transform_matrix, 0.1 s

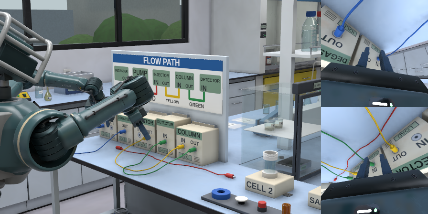R 564 -62 88, 47 -16 -87, 50 86 12, 30. L 572 232 88, 41 28 -87, -58 82 -1, 30. Base. Camera -585 -1374 521, 67 72 -18, 73 -69 -1
right matrix: -0.724 0.503 0.472 0.564 0.491 0.856 -0.161 -0.062 -0.485 0.115 -0.867 0.088; gripper: 0.030
left matrix: -0.708 -0.578 0.406 0.572 -0.505 0.816 0.280 0.232 -0.493 -0.007 -0.870 0.088; gripper: 0.030
base: 0.000 0.000 0.000

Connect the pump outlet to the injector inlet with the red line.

right matrix: -0.661 0.612 0.435 0.563 0.571 0.786 -0.239 -0.123 -0.488 0.091 -0.868 0.088
left matrix: -0.620 -0.699 0.357 0.568 -0.610 0.715 0.341 0.210 -0.493 -0.007 -0.870 0.087
